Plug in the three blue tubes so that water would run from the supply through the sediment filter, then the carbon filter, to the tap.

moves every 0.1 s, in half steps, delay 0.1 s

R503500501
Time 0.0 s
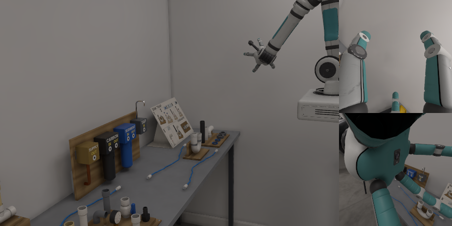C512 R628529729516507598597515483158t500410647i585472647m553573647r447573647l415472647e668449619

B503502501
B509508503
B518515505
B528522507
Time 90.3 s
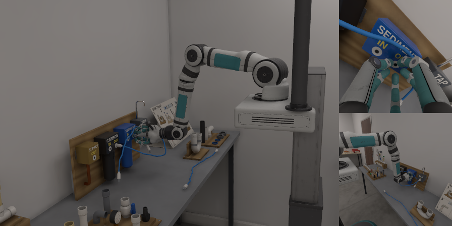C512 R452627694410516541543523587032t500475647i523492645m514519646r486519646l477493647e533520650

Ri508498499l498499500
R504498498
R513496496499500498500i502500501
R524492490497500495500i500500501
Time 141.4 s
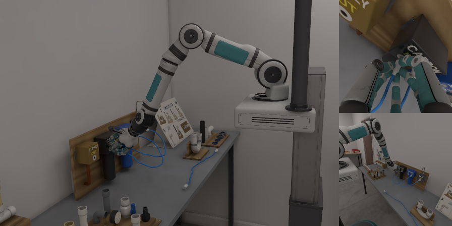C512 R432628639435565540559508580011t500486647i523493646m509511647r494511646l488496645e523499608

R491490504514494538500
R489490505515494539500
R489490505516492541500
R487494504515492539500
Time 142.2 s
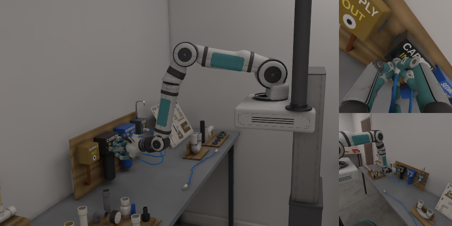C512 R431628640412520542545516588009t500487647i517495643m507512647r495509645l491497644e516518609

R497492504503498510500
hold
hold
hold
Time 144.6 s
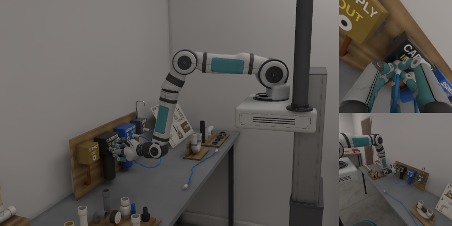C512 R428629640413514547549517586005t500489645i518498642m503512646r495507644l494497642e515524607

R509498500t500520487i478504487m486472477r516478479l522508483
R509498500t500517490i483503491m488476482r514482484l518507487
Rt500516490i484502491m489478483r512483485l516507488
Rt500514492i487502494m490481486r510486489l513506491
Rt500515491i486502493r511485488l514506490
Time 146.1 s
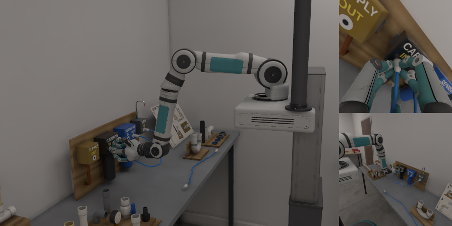C512 R429629640413514547549517586020t500481646i525494644m508517646r491512645l487494644e515523607

Rr495507501l491498502
Ri502499501
R504496500i500500501m501500500r499502501
R513496496501500497500i499500500
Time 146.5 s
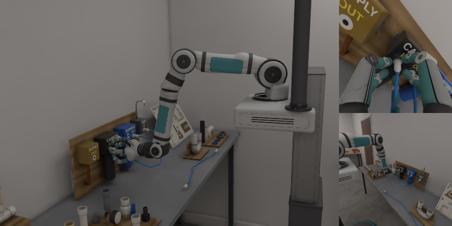C512 R429629640413514547549517586036t500474646i533490646m515522646r485520646l477492646e515523607

R524492490499498494500i498500500
R538478483496496488500i497500500
R549466478495496485500i497501500l499500500
R547454477492496484500i497501500
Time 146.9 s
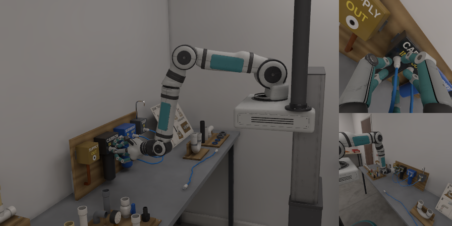C512 R435626637413521545548515586037t500474646i531490646m515521646r485521647l476492646e517512605

R539450480489492483500i497501500
R539462489486476480500i497501500
R549482500482462478500i497501500
R562500507483456475500i497501500
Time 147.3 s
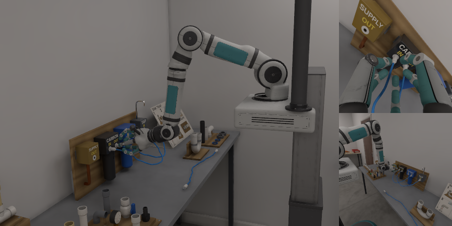C512 R445618632412537531539517591037t500474646i527491646m515521646r485521647l475492646e526494611

R572512509484456472500
R580520507487458469500
R585526509493460468500
R586532511496460466500
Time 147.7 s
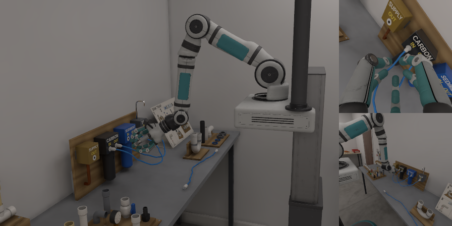C512 R461622632418557499513521597037t500474646i525492646m515521646r485521647l475492646e536486626

R587536513501458466500
R589540513505456466500
R591544513510454466500
R590546511516452465500
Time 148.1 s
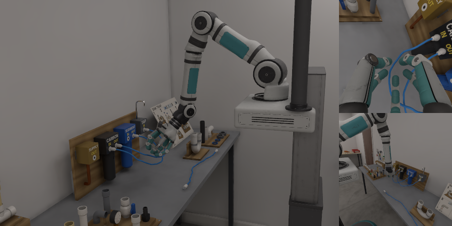C512 R480631634439576477487519597037t500474646i525492646m515521646r485521647l475492646e542485635

R586548511521450465500
R581548511522448469500
R578548508524448472500
R571546507526450476500
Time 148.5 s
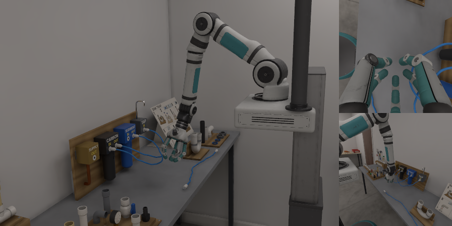C512 R500642636469591473454511588037t500474646i525492646m515521646r485521647l475492646e542487638

R558544505523452479500
R547538504519458484500
R532528502514470488500
R518516500508482494500
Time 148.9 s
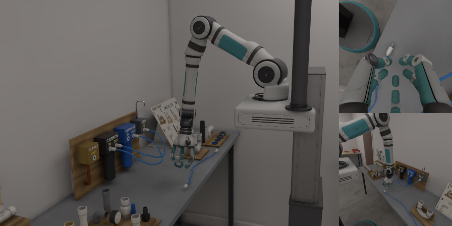C512 R512651637490598481428506570037t500474646i525492646m515521646r485521647l475492646e538490636

R509506500504492498500
hold
hold
hold
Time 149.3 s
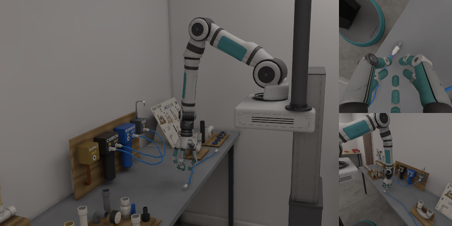C512 R513652637493598483425506566037t500474646i525492646m515521646r485521647l475492646e537491636

hold
R504500498
hold
R504500498
hold
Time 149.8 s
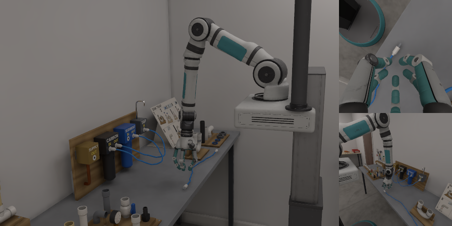C512 R513652637493598483425506566037t500474646i525492646m515521646r485521647l475492646e537491636

hold
R503508496
R503520492
R501538484
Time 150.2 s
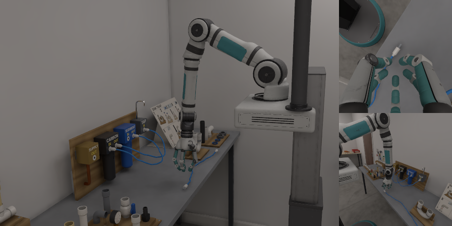C512 R513655636493598483425506566037t500474646i525492646m515521646r485521647l475492646e536493636

R501552475500502500500
R499556476
R500554482
R501540488
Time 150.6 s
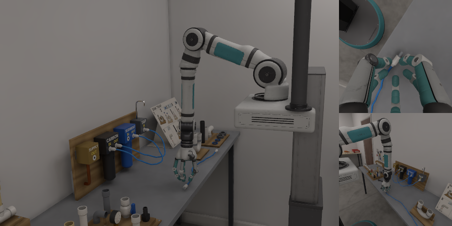C512 R513667631493598483425506566037t500474646i525492646m515521646r485521647l475492646e529504635

R501524493
R501512497
R502506499
R503504501
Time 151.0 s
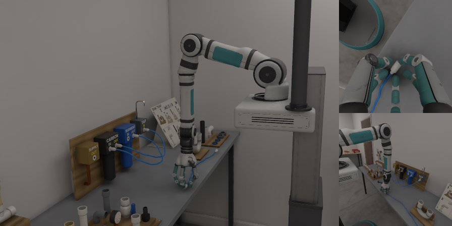C512 R513671630493598483425506566037t500474646i525492646m515521646r485521647l475492646e527508635

R503504501
R503506501
R503506501
R503504501502500499500
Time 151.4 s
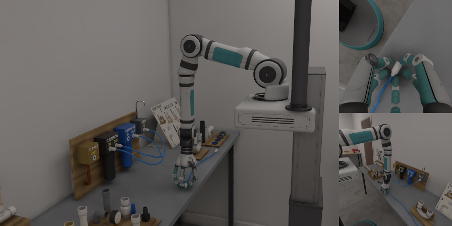C512 R513672630493598483425506566036t500474646i526492646m515521646r485521647l475492646e527509636

Ri498500500
hold
Ri497500500
Rt500501500i498500500m499499500r501498500l501500500
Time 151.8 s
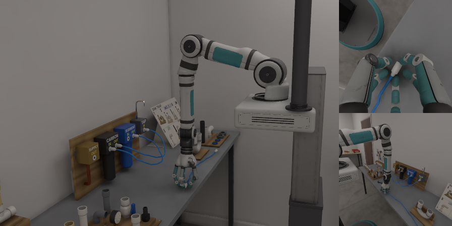C512 R513672630493598483425506566036t500474646i526492646m515521646r485521647l475492646e527509635

Rt500504500i496501500m497496500r503496500l504501500
Rt500504500r503496500
Rt500504500m497496500r503496500l504502500
Rt500504500i496501500m497496500r503496500l504502500
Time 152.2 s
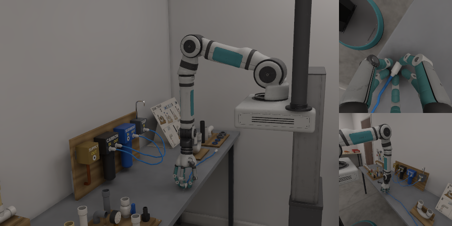C512 R513672630493598483425506566028t500478646i526492646m513518647r488517647l479493646e527509635

Rt500504500i495501500m497496500r503496500l504502500
Rt500504500m497496500r503495500l505501500
Rt500504500i499500500m497496500r501499500l505501500
Rt500504500m497495500l501500500
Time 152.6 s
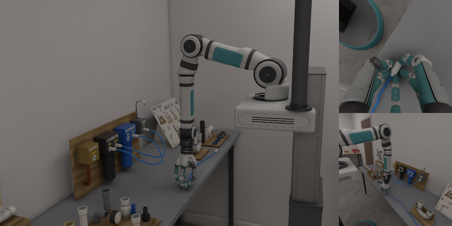C512 R513671630493598483425506566018t500483646i525491647m509513647r490514648l483494647e527509635

Rt500504500m497495500r500500499
Rt500501500m499499499r501498499l502501499
Rt500503498i493502498m496495496r505493497l508503497
Rt500507496i488504495m493490493r508489494l513504494
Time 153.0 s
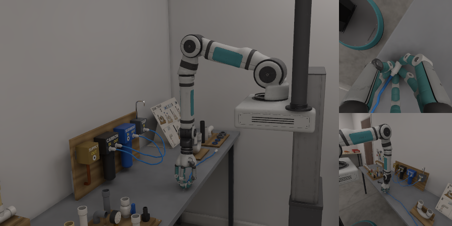C512 R513672630493598483425506566015t500485647i526491647m508512647r490514647l483495647e527509635

Rt500509494i485505493m491487491r509487491l515505491
Rt500509495r509487491
Rl514505492
hold
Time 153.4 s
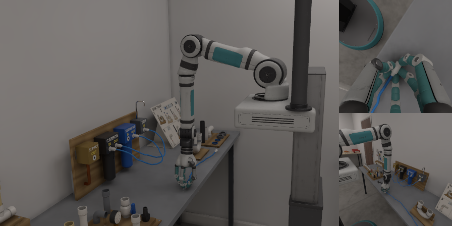C512 R513672630493598483425506566013t500486646i524492645m508511647r491513647l485495646e527509636

R503494501
R503480501
R503460501t500507497i491503497m493490494r507490494l512504494
R504446498t500506497i492502497m494492495r505492495l509504495
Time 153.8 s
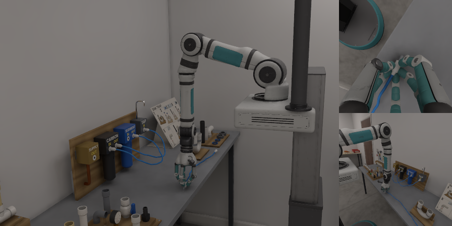C512 R513667630493598484425506566012t500485646i522493645m507510646r493511646l487494646e529504635

R504452498i492502497
R504468500
hold
R503496501
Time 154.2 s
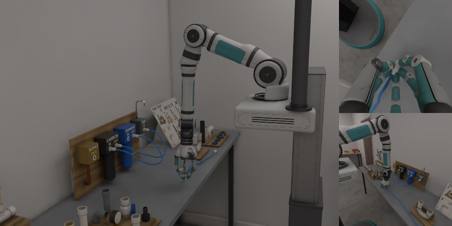C512 R513660630493598484425506566012t500485646i523493646m507511646r493511646l487494646e531497633

hold
hold
hold
hold
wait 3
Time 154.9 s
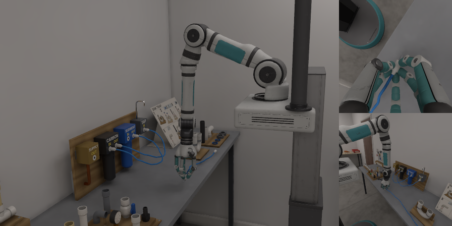C512 R513660630493598484425506566012t500485646i523493646m507511646r493511646l487494646e531497633

hold
hold
hold
hold
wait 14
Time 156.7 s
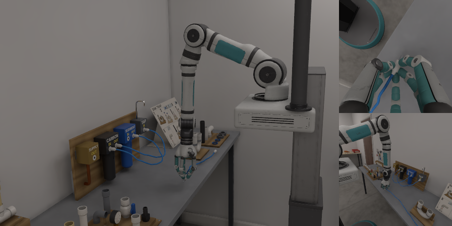C512 R513660630493598484425506566012t500485646i523493646m507511646r493511646l487494646e531497633

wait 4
R500490500500508500500t500510495i488503494m492488492r507489493l512506493
R496478497499516503500t500519488i474508484m484477480r515478481l525510481
R482462491498528505500t500529477i462512469m477467463r522468465l537515465
R466448486498540510500t500531475i459512465m476465459r523466461l538515461
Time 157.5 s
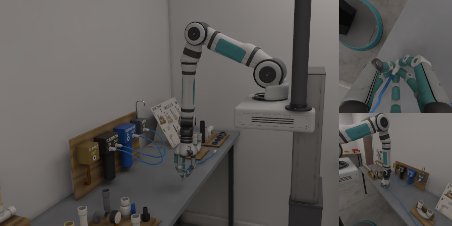C512 R511655629489598484434505575009t500486646i523494646m506510646r494510645l489494645e533493631

R446444478497546513500r522467462l537515462
R430446472496546513500t500533471i455513457m474463452r524464455l540516455
R420450469495544516500t500536467i452514450m472461445r525463449l542517449
R417456468494540519500t500539462i450514442m471459437r526461441l544518442
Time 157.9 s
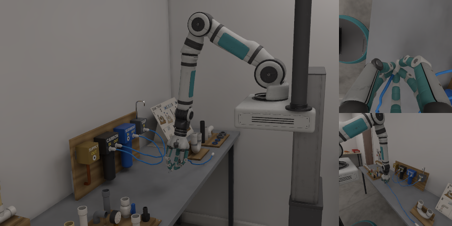C512 R495644623474596488464502593008t500487645i523495647m506510646r495510644l490495644e535485622

R416462470493538517500r526461442
R414464471491538518500t500537465i451513445m472460441r526462446l542518447
R413466470491538518500t500533472i453512454m473462451r523465456l538517457
R411468470489538519500t500534471i453512452m473461449r523464454l539517455
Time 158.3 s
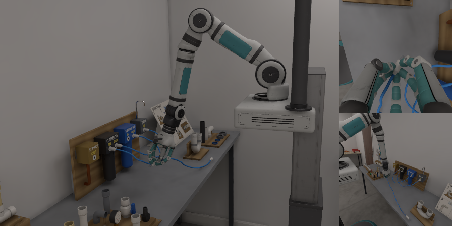C512 R475636616459591492492505600008t500488644i524495647m507511646r496510643l491494643e534483613

R411472473487538518500t500531475i456511459m474464456r522467461l536516462
R411474473487538518500t500534470i452512452m473461448r524464454l539517454
R409476474485538519500t500531475i455511459m474464456r522466461l536516462
R408476477483540520500t500534470i452512452m473461448r523464454l539518454
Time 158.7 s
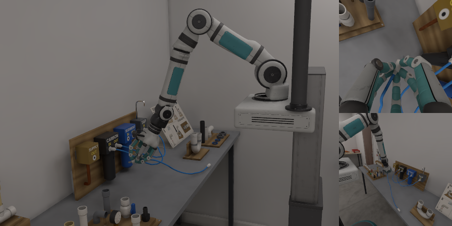C512 R453630610446584497520516597008t500487645i524495647m507510646r496510644l492494643e531485606

R407480479482542518500
R409484483480542519500
R419490489479542517500t500537465i450513444m471460440r525462446l541519447
R431494496480540514500t500538463i449513441m471459437r525461443l542519444
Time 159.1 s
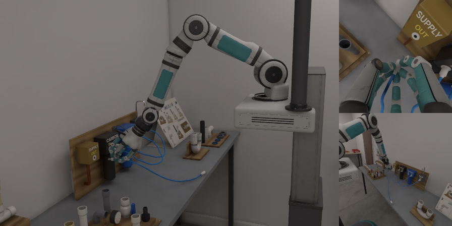C512 R432627606436576505546534582008t500488644i524496647m507510646r496510643l492494643e526492601

R454498503486530512500
R478500504490518507500
R493498504t500537465i450512444m472459440r524462446l540518448
Rt500533471i453511453m473462450r523465456l537517457
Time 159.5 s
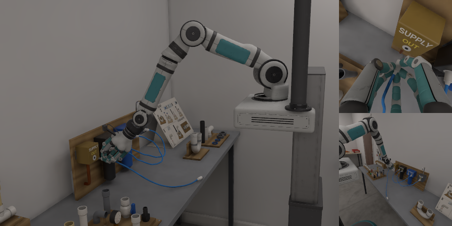C512 R425627607433573509556543571008t500488644i524496647m507511646r496509643l492494643e524496600

Rt500529477i457510462m476465460r520468465l533515466
hold
Rl533516466
hold
R502496504500502500500
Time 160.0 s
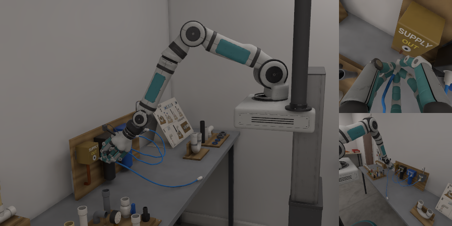C512 R425627607433573509556543571008t500487645i524496647m507511646r496510644l492494643e524496600

hold
hold
hold
hold
